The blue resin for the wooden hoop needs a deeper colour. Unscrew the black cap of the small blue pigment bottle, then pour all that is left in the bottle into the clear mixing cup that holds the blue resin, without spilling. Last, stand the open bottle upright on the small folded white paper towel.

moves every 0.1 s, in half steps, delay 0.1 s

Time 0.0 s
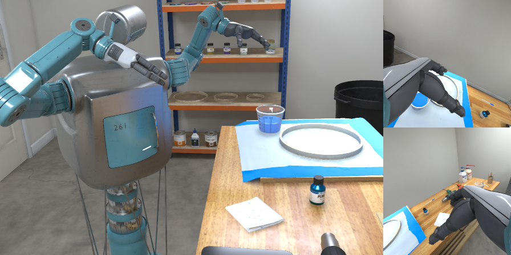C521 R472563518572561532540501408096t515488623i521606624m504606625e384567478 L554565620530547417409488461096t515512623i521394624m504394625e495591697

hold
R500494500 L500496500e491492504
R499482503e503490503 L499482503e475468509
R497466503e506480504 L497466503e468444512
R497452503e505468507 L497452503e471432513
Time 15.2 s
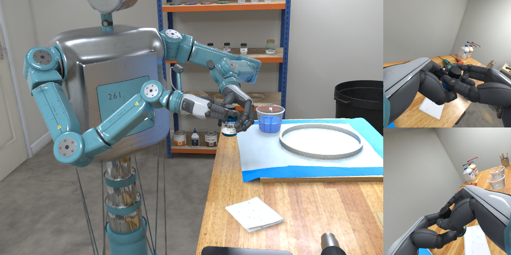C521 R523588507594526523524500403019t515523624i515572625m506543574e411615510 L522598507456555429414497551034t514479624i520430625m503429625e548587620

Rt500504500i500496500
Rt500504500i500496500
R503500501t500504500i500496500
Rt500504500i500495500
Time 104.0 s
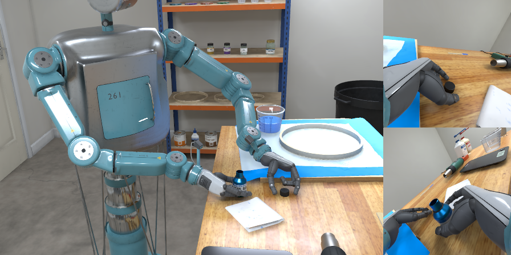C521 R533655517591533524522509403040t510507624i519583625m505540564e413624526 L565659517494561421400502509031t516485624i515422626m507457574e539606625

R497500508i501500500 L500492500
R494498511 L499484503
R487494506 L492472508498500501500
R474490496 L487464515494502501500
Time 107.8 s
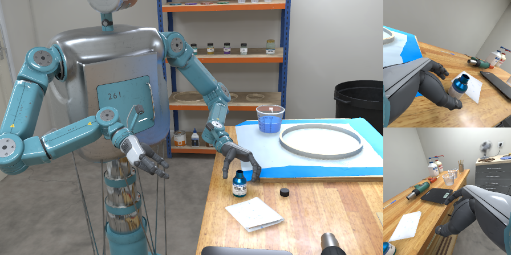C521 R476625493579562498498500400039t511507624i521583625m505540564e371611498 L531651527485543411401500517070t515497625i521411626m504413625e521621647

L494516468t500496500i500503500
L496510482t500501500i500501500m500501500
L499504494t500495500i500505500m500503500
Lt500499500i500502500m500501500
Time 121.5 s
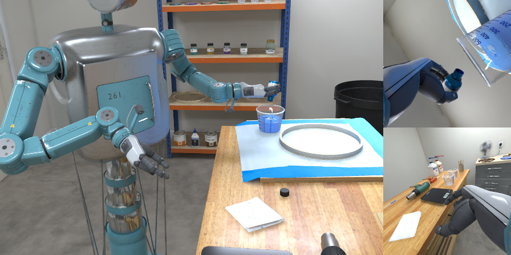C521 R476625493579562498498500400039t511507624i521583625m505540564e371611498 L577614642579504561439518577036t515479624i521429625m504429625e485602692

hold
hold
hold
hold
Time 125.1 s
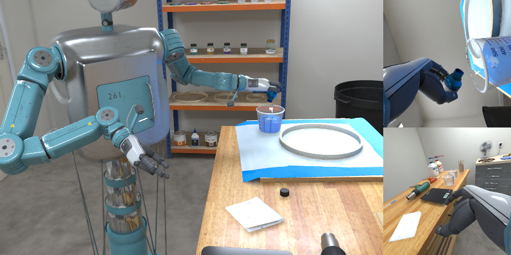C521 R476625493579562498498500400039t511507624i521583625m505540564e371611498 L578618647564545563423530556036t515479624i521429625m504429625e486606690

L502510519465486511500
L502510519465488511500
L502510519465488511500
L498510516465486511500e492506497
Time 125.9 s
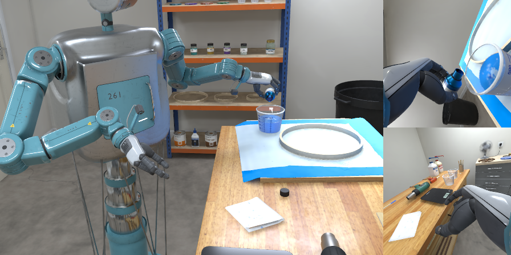C521 R476625493579562498498500400039t511507624i521583625m505540564e371611498 L577623653543581540410537521036t515479624i521429625m504429625e482610687

L493490505465488505500
L493490505465488505500
L493492503464486503500
L494494501464486503500
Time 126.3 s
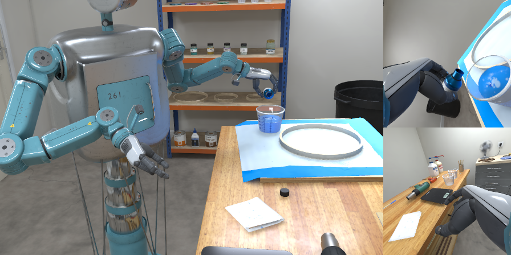C521 R476625493579562498498500400039t511507624i521583625m505540564e371611498 L575621654536591521407537502036t515479624i521429625m504429625e480613685

L494496501464486503500e491514489
L494496501463486501500
L493498499465488500500
L494498496465488500500
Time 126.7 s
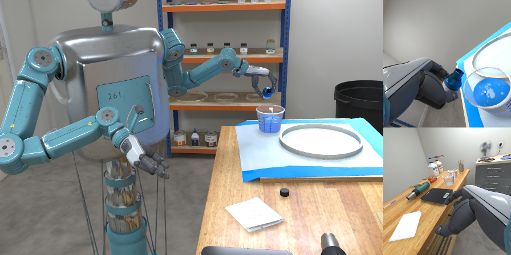C521 R476625493579562498498500400039t511507624i521583625m505540564e371611498 L574621653534594499407533483036t515479624i521429625m504429625e478616681

L500496485464488498500
L506496473463492497500
L511494447462496497500
L516492423462500497500
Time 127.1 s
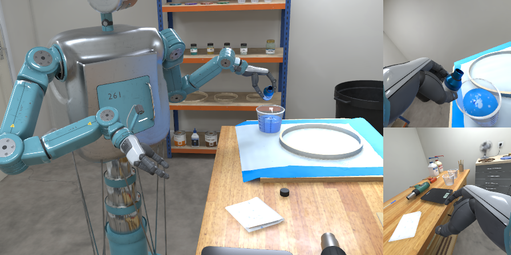C521 R476625493579562498498500400039t511507624i521583625m505540564e371611498 L574620648536590477409528468036t515479624i521429625m504429625e477621676

L513490407463502497500
L507492398464502498500
L499496393464502498500e517530444
L493498391466504498500e506530440
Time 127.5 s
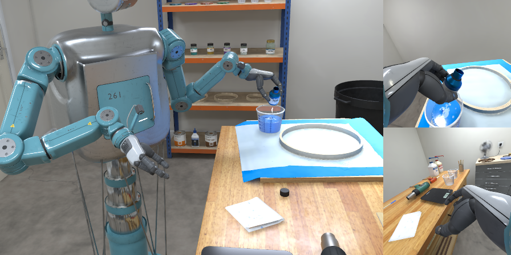C521 R476625493579562498498500400039t511507624i521583625m505540564e371611498 L576618626537580453409520462036t515479624i521429625m504429625e483628665

L488500394469506499500e499528439
L485500393469506499500e498518457
L483502392471506498500e498510475
L481504393471506500500e502504490
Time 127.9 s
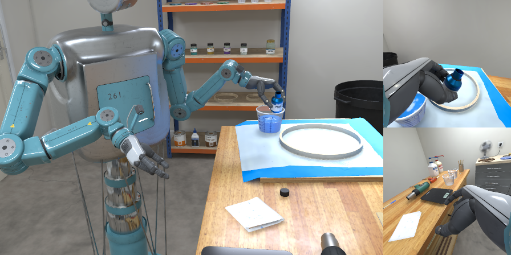C521 R476625493579562498498500400039t511507624i521583625m505540564e371611498 L574617603536566434408512462036t515479624i521429625m504429625e483634654

L477506394471506500500e503504488
L475506395472508501500e503506481
L475508395472510501500e504506474
L473508396476510500500e513504481
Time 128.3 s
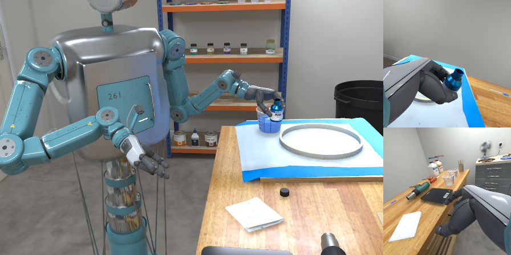C521 R476625493579562498498500400039t511507624i521583625m505540564e371611498 L569618579532552421406504465036t515479624i521429625m504429625e484635650

L471510395485510500500e521504473
L469510396494512501500e522508455
L466510395498514501500e530504454
L465512395500516500500e526504451
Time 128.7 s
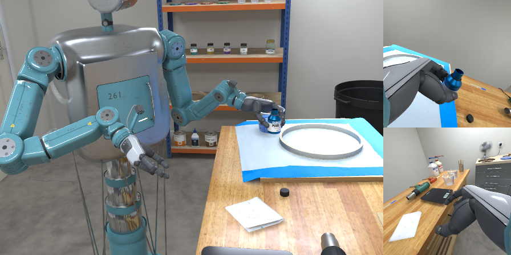C521 R476625493579562498498500400039t511507624i521583625m505540564e371611498 L562620556525544414404501472036t515479624i521429625m504429625e487636643

L465514397500516500500e526502451
L463518398500518500500e530498454
L464520400500518500500e525496454
L464524400500520500500e520496452
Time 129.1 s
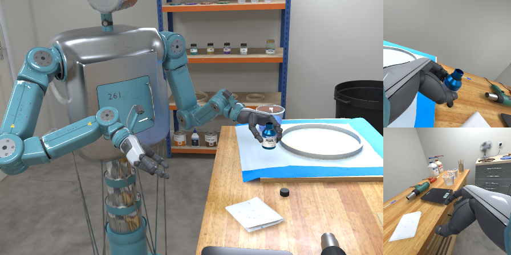C521 R476625493579562498498500400039t511507624i521583625m505540564e371611498 L554623534515544411401501484036t515479624i521429625m504429625e493637632

L462528401500524500500e529492457
L463534403501526502500e536488462
L465542406501528502500e534486463
L467548410500530500500e529486463
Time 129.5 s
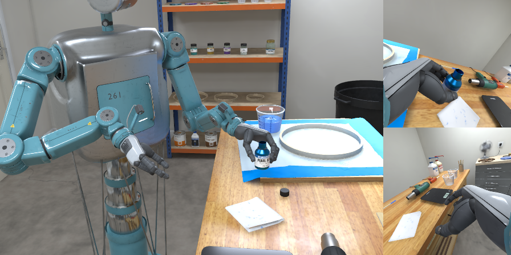C521 R476625493579562498498500400039t511507624i521583625m505540564e371611498 L545629512499544410400501501036t515479624i521429625m504429625e499635622

L468560418500534500500e524486465
L473568429500534500500
L483568451498528501500
L492562473499518503500
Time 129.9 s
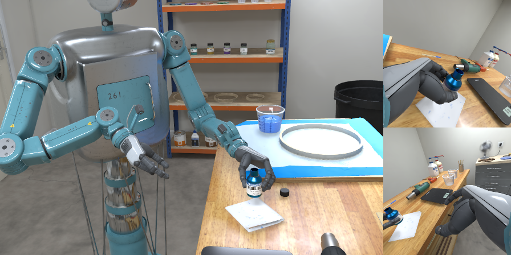C521 R476625493579562498498500400039t511507624i521583625m505540564e371611498 L538642496479544413403501524036t515479624i521429625m504429625e504632614

L498546490501510502500
L498528496500506500500
L500514500
hold
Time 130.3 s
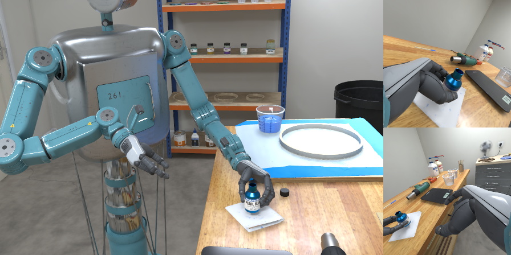C521 R476625493579562498498500400039t511507624i521583625m505540564e371611498 L537651493472544415405501532036t515479624i521429625m504429625e507630612

hold
hold
hold
L500504500
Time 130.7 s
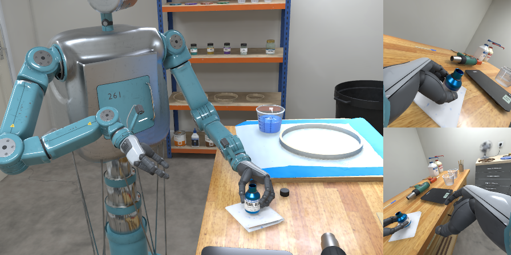C521 R476625493579562498498500400039t511507624i521583625m505540564e371611498 L537651493472544415405501532036t515479624i521429625m504429625e507630612

L500510500
L500512500
L500512500
L500510500
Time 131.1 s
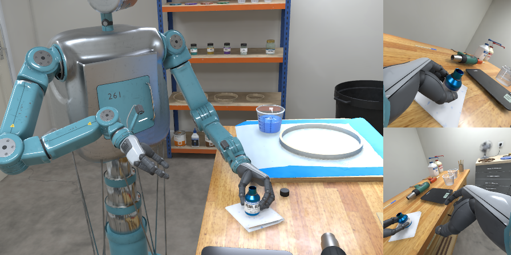C521 R476625493579562498498500400039t511507624i521583625m505540564e371611498 L537653493472544415405500532036t515479624i521429625m504429625e507631612

L500512500
L500512500
L500500500
hold
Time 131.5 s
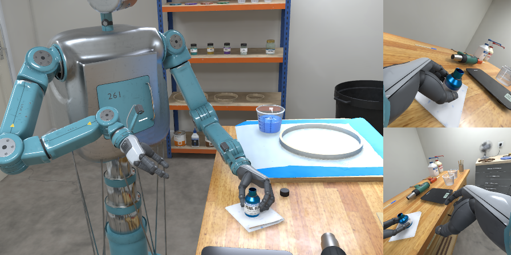C521 R476625493579561498498500400039t511507624i521583625m505540564e371611498 L537654493472543414405501532035t516479624i522429625m504429625e506631611

hold
hold
hold
hold
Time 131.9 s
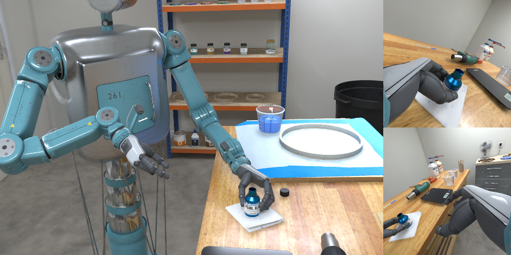C521 R476625493579562498498500400039t511507624i521583625m505540564e371611498 L537654493472544415405501532035t516479624i521429625m504429625e506631611

Lt502470491i499521494m501512497
Lt500486497i499509498m500505499
Lt500501500i500499500m499500500
Lm500499500
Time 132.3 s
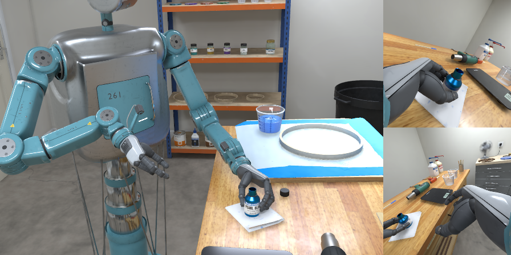C521 R476625493579562498498500400039t511507624i521583625m505540564e371611498 L537654493472544415405501532037t516480624i521429625m504428626e506631611

Lt500501500i500498500m500498500
Lt500501500i500498500m500498500
Lt500503500i500496500m500496500
Lt500509500i500491500m500491500
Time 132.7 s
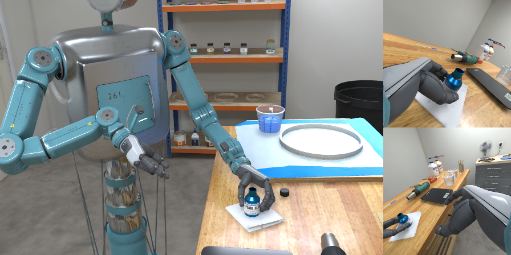C521 R476625493579562498498500400039t511507624i521583625m505540564e371611498 L537654493472544415405501531041t516482625i521426626m504426626e506631612

Lt499512500i500488500m500488500
Lt499509500i500491500
hold
Lt500501500
